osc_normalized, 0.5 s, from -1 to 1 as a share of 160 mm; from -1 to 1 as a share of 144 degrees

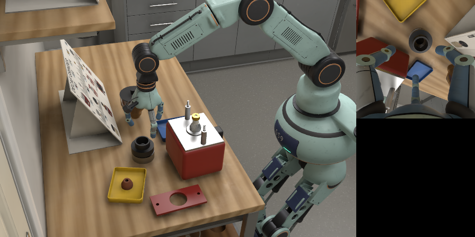R 565 -91 147, -1 -1 -100, -1 -100 1, 93, tips 0 -55 147, 47 27 146, -47 27 146. Base. Camera 895 928 1002, -31 -73 -61, -92 38 2

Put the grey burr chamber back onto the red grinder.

[0.087, -0.050, -0.277, 0.002, 0.002, 0.068, -0.31, 0.000, 0.000, 0.000, 0.000, 0.000, 0.000, 0.000, 0.000, 0.000, 0.000, 0.000, 0.000]
